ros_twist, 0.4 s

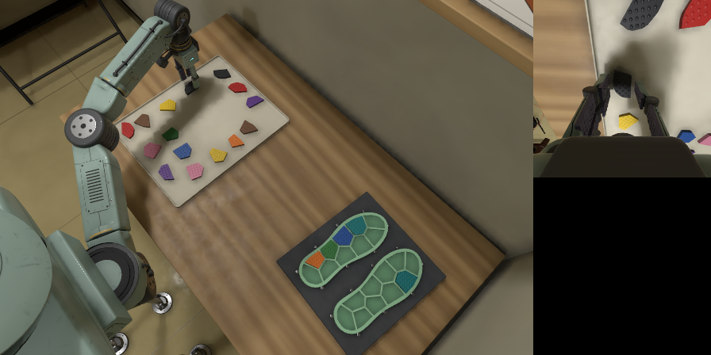R 705 448 47, 0 0 -100, 1 -100 0, 41. Base. Camera 393 -278 962, 27 30 -91, 75 -66 0

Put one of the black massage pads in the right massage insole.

twist: {linear: {x: 0.000, y: 0.000, z: -0.032}, angular: {x: 0.00, y: 0.00, z: 0.03}}
gripper: {position: 0.041}
cmd_vel: {linear: {x: 0.000, y: 0.000}, angular: {z: 0.000}}
